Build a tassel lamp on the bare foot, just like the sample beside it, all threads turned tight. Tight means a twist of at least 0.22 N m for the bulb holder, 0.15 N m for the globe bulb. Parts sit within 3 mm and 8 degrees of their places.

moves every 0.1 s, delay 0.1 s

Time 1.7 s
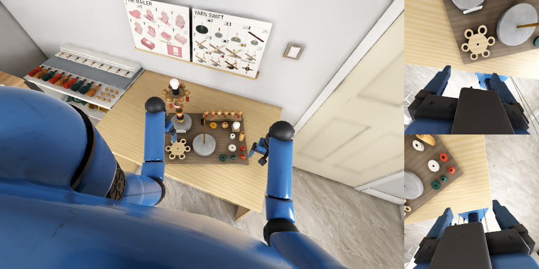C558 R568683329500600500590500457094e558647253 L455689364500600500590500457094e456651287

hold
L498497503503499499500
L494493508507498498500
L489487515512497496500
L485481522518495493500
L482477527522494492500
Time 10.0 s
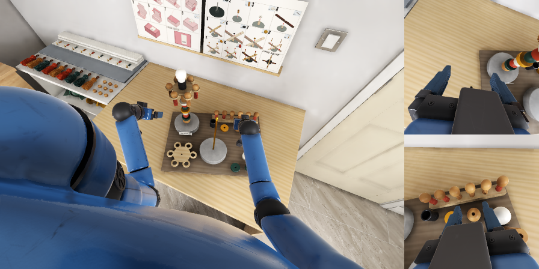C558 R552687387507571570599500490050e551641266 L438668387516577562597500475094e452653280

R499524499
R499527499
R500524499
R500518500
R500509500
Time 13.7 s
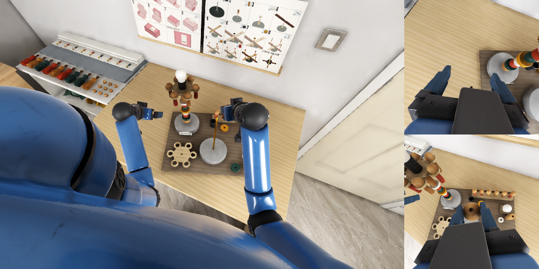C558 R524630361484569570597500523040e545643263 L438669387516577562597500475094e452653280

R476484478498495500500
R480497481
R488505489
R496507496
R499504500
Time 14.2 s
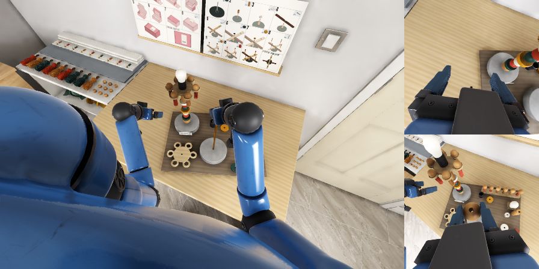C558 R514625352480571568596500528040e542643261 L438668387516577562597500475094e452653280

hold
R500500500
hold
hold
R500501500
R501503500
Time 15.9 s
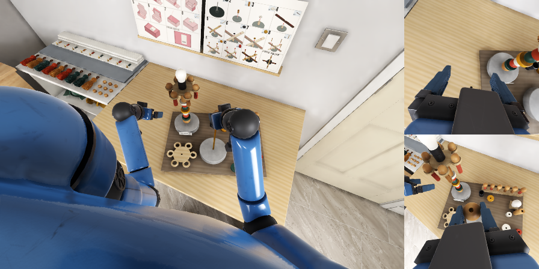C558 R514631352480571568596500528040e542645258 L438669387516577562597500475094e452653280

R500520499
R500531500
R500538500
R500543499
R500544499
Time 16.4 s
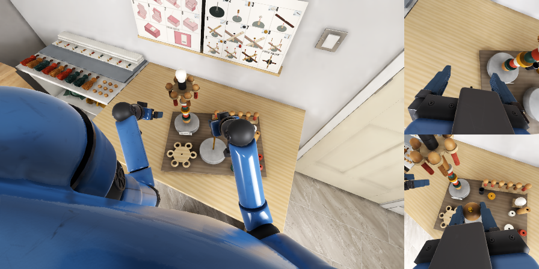C558 R514648352480571568596500528040e545649248 L438668387516577562597500475094e452653280

R501545500
R501545500
R500545500
R500545499
R500544499
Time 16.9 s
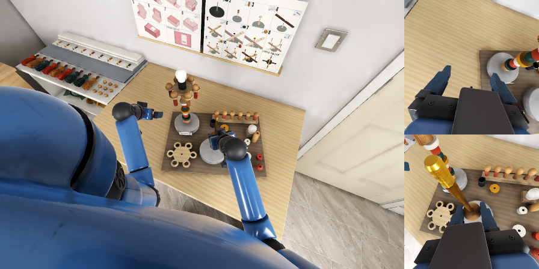C558 R514673352480571568596500528040e548652238 L438668387516577562597500475094e452653280

R500543500
R500537500
R501530499
R501521499
R500514500500500500514
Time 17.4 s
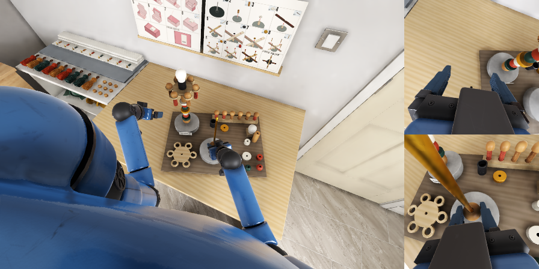C558 R514692352480571568596500529040e549652236 L438669387516577562597500475094e452653280

R500507500
hold
hold
hold
hold
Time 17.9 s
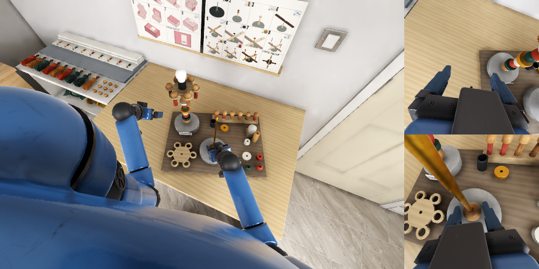C558 R514694352480571568596500528054e549652236 L438669387516577562597500475094e452653280

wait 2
R502493494
R505486487
R511482478500503500500
R519481473500506500500
R527489474500510500500
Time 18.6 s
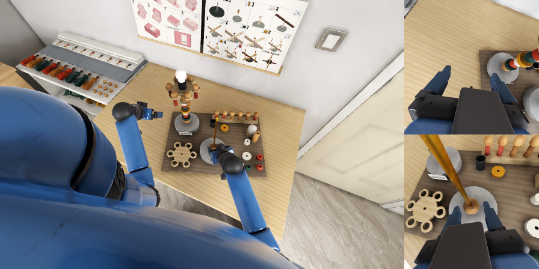C558 R519687344483571568597500524054e552653227 L438669387516577562597500475094e452653280

R534498478500515499500
R536503480500517499500
R535504481500516500500
R529503484500513500500
R522502487500510500500
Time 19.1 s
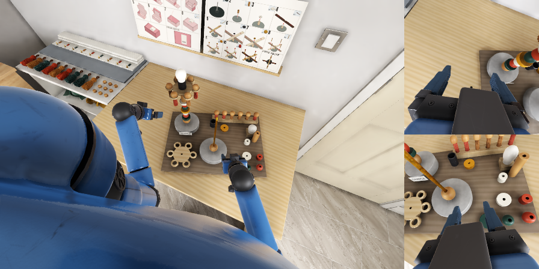C558 R537687333502571571600500497054e555653214 L438669387516577562597500475094e452653280

R514501492500507500500
R509501496500504499500
R504501498500502499500
hold
hold
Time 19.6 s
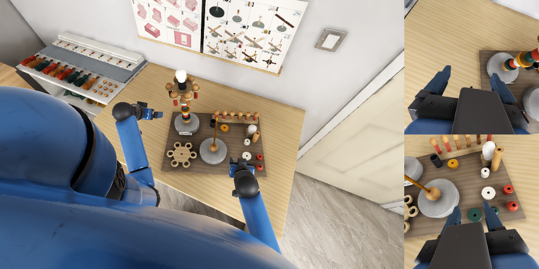C558 R542688330508571570599499490054e556653211 L438669387516577562597500475094e452653280

hold
hold
R500508500
R500518500
R500525500
R500527500
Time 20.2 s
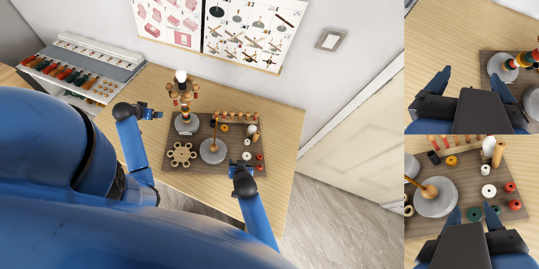C558 R542694330508571570599499490054e556653211 L438668387516577562597500475094e452653280

R500524500
R500518499
R500510499
hold
hold
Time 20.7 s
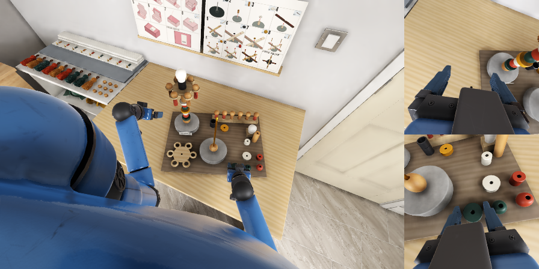C558 R542703330508571570599499490054e556653212 L438668387516577562597500475094e452653280

R500499500500500501460
R500500500500500501460
R500500500500500500460
R500500500500500500460
R500499500500500500490
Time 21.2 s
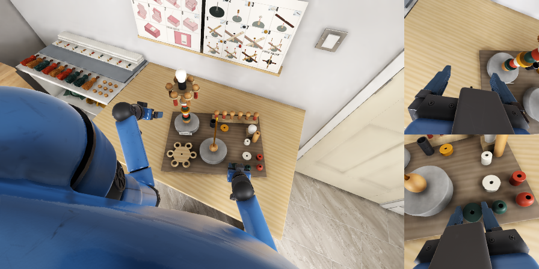C558 R542703330507571570599500490045e556653211 L438668387516577562597500475094e452653280

R500499500500500500490
R500500500500500500490
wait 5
R500490500
R499478500
R496466502500497500500
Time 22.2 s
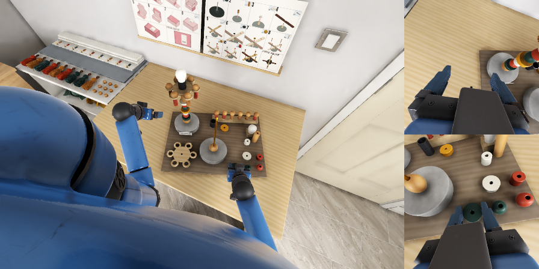C558 R541698330507571570599500490045e556653211 L438669387516577562597500475094e452653280

R492457506500495500500
R489452508499493500500
R487451509499492499500
R486450510499492500500
R486450509499492500500
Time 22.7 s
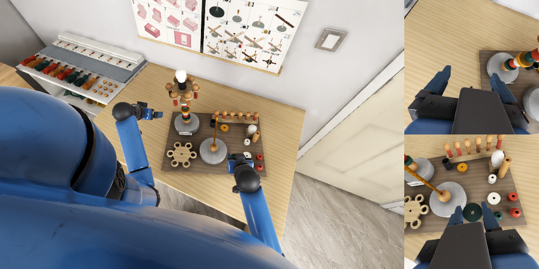C558 R536675334499571570600500501045e554654219 L438668387516577562597500475094e452653280

R487451509499491500500
R487451509499491500500
R487450509499492500500
R486450509499492500500
R486451510499492500500
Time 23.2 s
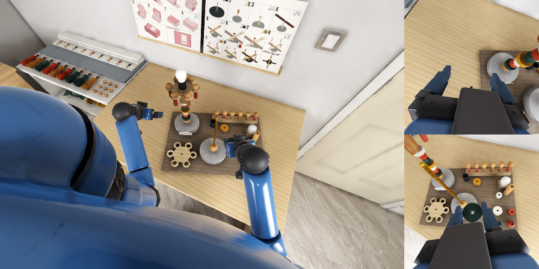C558 R529648339488573568599500517045e549652238 L438668387516577562597500475094e452653280

R485452512500492500500
R481457518502494500500
R477464523503496501500
R476479523
R478494520501499501500
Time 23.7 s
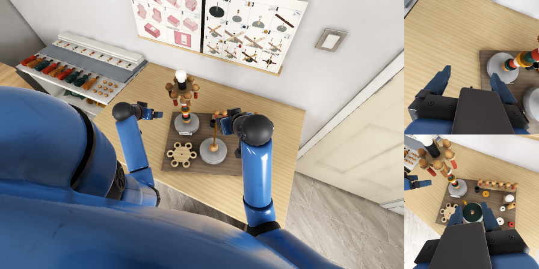C558 R519625348480571567596500528045e543644260 L438668387516577562597500475094e452653280

R486503512
R495506504
R500505500
hold
hold
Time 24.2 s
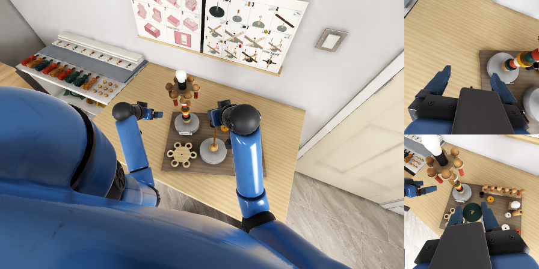C558 R514627353480571568596500529045e541643260 L438668387516577562597500475094e452653280

hold
hold
R500501500
R501503500
R502504500
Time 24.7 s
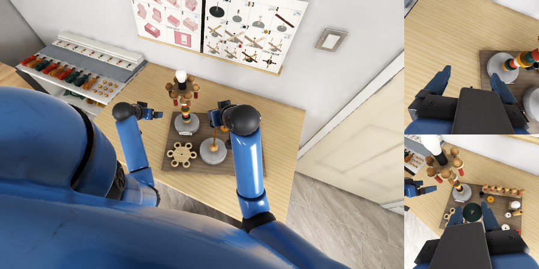C558 R514628353480571568596500529045e542644260 L438669387516577562597500475094e452653280

R501505500
R500505500
R500504500
R500504500
R500505500
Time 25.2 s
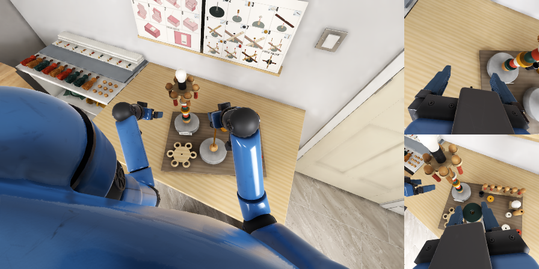C558 R514630353480571568596500529045e542644258 L438669387516577562597500475094e452653280

R500504500
hold
hold
hold
R500509500
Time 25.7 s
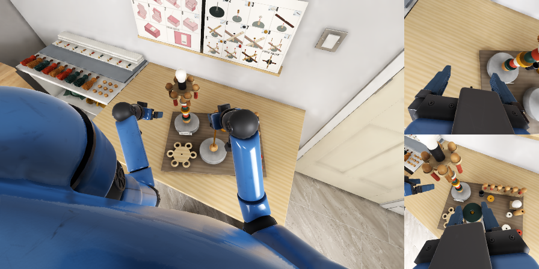C558 R514631353480571568596500529045e542645257 L438668387516577562597500475094e452653280

R500520500
R500532500
R500540500
R500544500
R500545500
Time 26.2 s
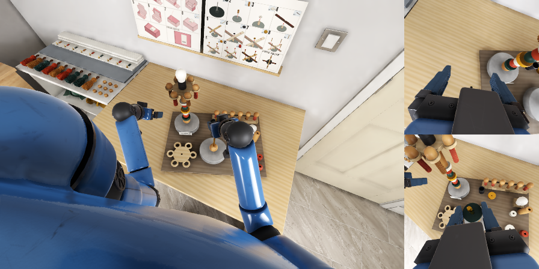C558 R514652353480571568596500529045e545649248 L438668387516577562597500475094e452653280

R500546500
R500546500
R501545500
R501544500
R500538500
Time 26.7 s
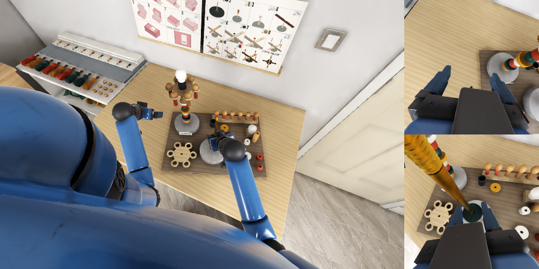C558 R514677353480571568596500529045e548651239 L438668387516577562597500475094e452653280

R500532499
R500522499
R500514499500500500513
R500507500
R500502500
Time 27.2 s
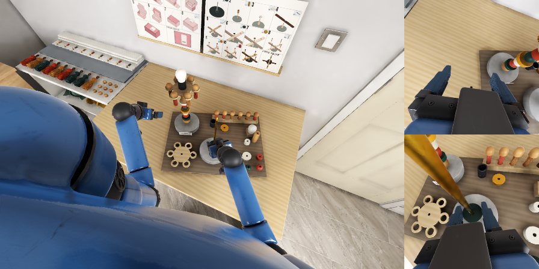C558 R514686353480571568596500529045e549652237 L438668387516577562597500475094e452653280

hold
hold
hold
hold
hold
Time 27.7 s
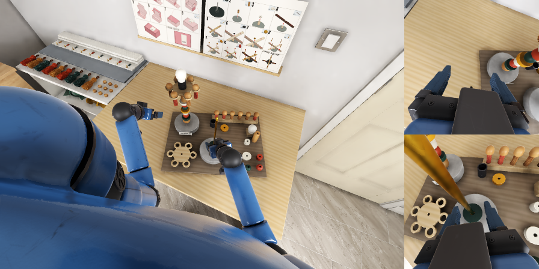C558 R514686353480571568596500529058e549652237 L438668387516577562597500475094e452653280

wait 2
R502493494
R506487487500500500482
R516487482500502500500
R527490480500505500500
R538497482500508500500
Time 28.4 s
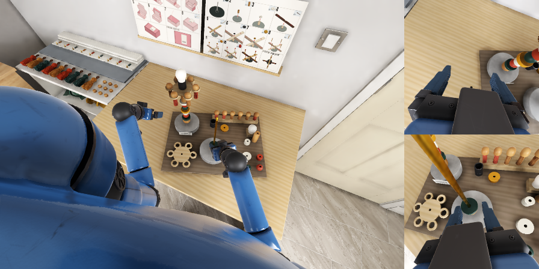C558 R521681346482571568597500525040e551653229 L438669387516577562597500475094e452653280

R545504485500509500500
R547507486500510500500
R548507486500510499500
R548507485500510499500
R547507485500510500500
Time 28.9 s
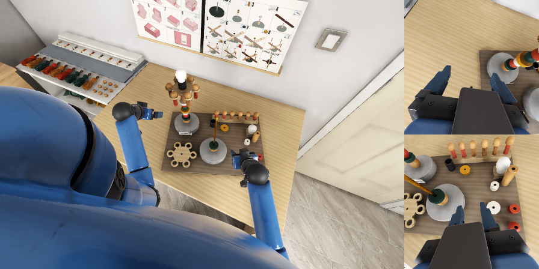C558 R546684337495571570600500508040e554654217 L438669387516577562597500475094e452653280

R546507486501510500500
R544506486501510500500
R537505488500508499500
R528504491500506499500
R519503495500504500500
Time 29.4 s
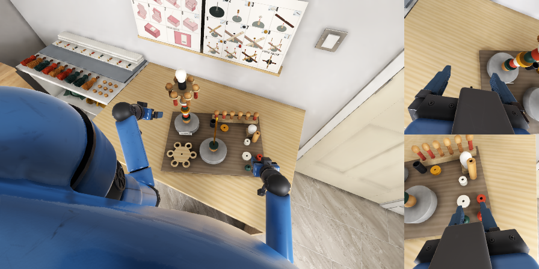C558 R568687330506570571600500492040e552653210 L438668387516577562597500475094e452653280

R511501497500503500500
hold
R501500499
hold
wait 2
R500509500
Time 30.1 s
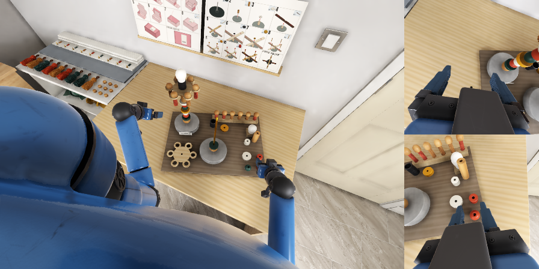C558 R571687330508570571599500489040e552653210 L438668387516577562597500475094e452653280

R500518500499500500500
R501525500
R501527500
R500524500
R500518500
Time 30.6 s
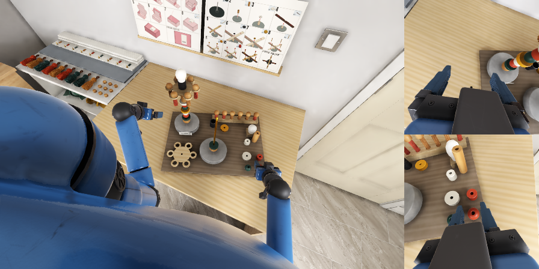C558 R571700330507571570599500489040e552653210 L438668387516577562597500475094e452653280

R500510499
R500503499
hold
R500500500500500500460
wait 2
R500499500
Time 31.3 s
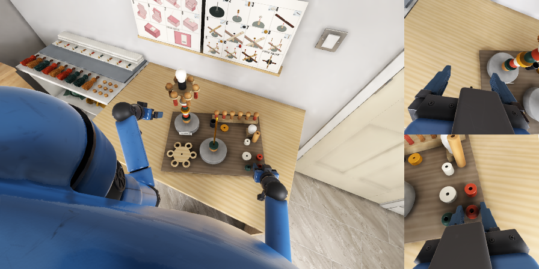C558 R571703330507571570599500489040e552653210 L438668387516577562597500475094e452653280

hold
hold
hold
hold
R500490500
R498479501500499500500
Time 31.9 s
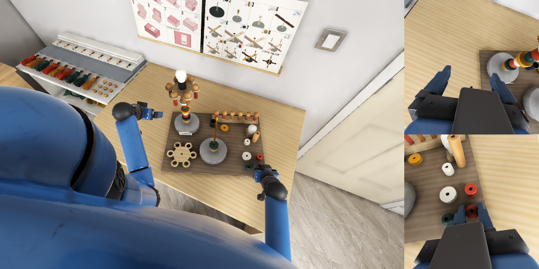C558 R571700330507571570599500490031e552653210 L438668387516577562597500475094e452653280

R490469504500498500500
R481462507500496500500
R475458510500494500500
R471458512500494500500
R470459513500494500500
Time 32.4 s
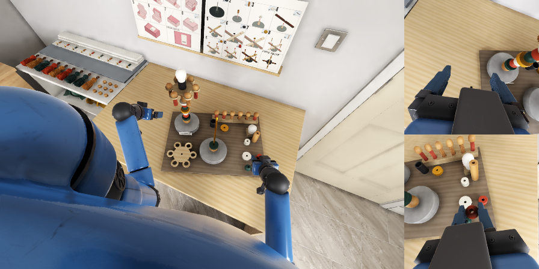C558 R560681334502571570600500497031e553653214 L438668387516577562597500475094e452653280

R470459513500493500500
R470459512500493500500
R470459512500493501500
R470459512500493501500
R470459512500493500500
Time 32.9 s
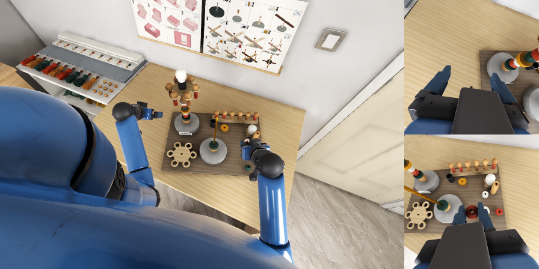C558 R542656341492571570599500511031e553653228 L438668387516577562597500475094e452653280

R470459512500493500500
R470459512500493500500
R470459512500493500500
R470458512500494500500
R470459511500494500500
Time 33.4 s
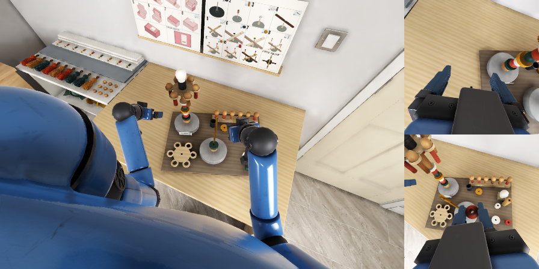C558 R526633348484571569597499523031e548648249 L438668387516577562597500475094e452653280

R470462511500494500500
R472476511500495500500
R475492510
R484502506
R494506502
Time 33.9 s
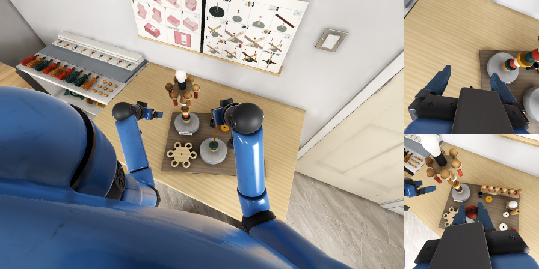C558 R514626353481571568596499528031e541643261 L439669387516577562597500475094e452653280

R500505501
hold
hold
hold
hold
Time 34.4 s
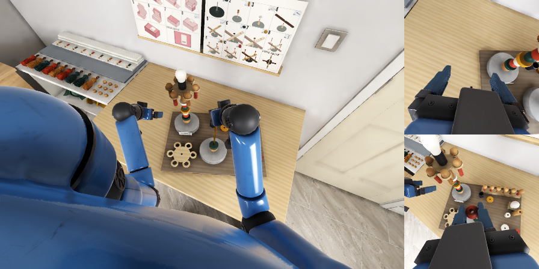C558 R514627353480571568596499528031e541643260 L438669387516577562597500475094e452653280

R500501499
R501503499
R501504499
R501505500
R500505500
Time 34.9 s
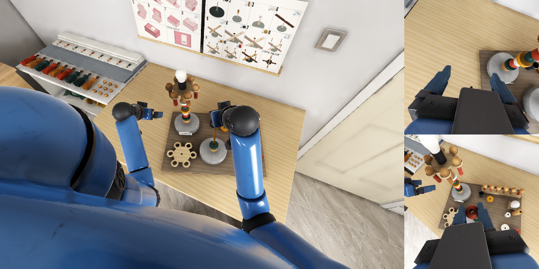C558 R514629353480571568596499528031e542644259 L438668387516577562597500475094e452653280

R500504500
R500504500
R500505500
R500504500
hold
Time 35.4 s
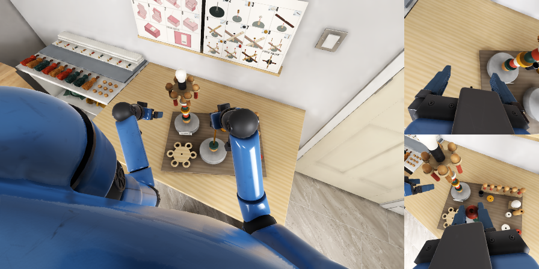C558 R514631353480571568596499528031e542645258 L438668387516577562597500475094e452653280

hold
hold
R500508500
R500519500
R500530500
R500538500
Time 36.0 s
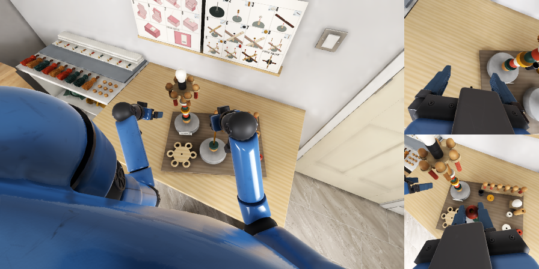C558 R514637353480571568596499528031e544647253 L438668387516577562597500475094e452653280

R500542500
R500543500
R500544500
R500544499
R500544499
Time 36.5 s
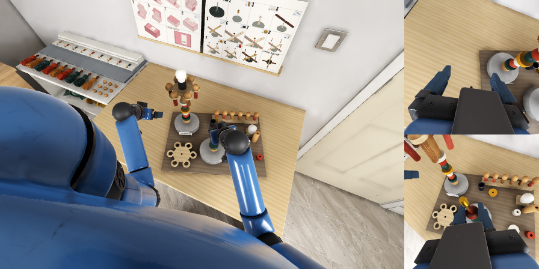C558 R514663353480571568596499528030e547651242 L438668387516577562597500475094e452653280

R500542500
R500535500
R500529499
R500520499
R500513499500500500514
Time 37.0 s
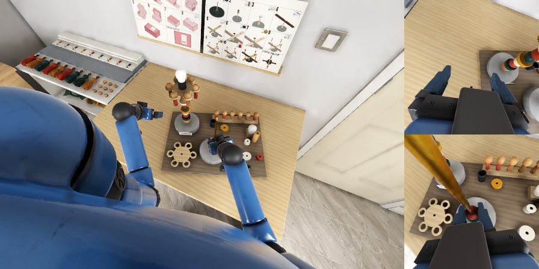C558 R514680353480571568596499528030e548652237 L438668387516577562597500475094e452653280

R500506500
R500502500
hold
hold
hold
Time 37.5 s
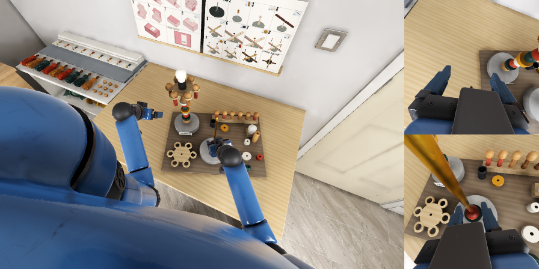C558 R514683353480571568596499528044e548652237 L438669387516577562597500475094e452653280

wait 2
R502492493
R506486486500501500494
R520488483499509500500
R536494484497518500500
R547502491497525500500
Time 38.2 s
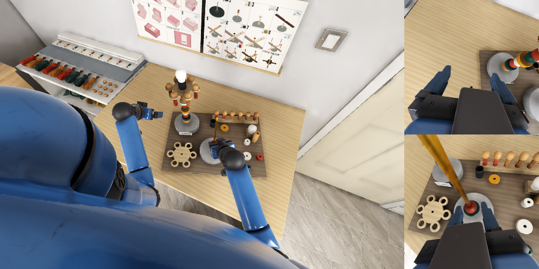C558 R523678346489572568599500515044e550653231 L438668387516577562597500475094e452653280

R552509501497529500500
R550512515499529500500
R547512526501528499500
R544512532502526499500
R541511533502524499500
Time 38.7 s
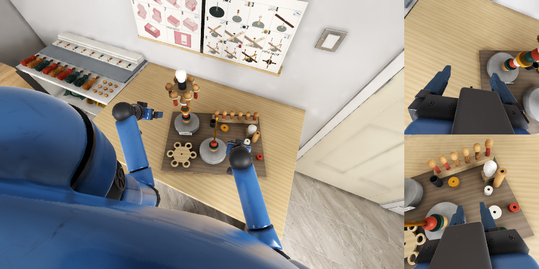C558 R547683353521573565595500469038e550652239 L438668387516577562597500475094e452653280

R534509529502520499500
R526507523502515499500
R517504515501510499500
R510502508500506499500
R504501503
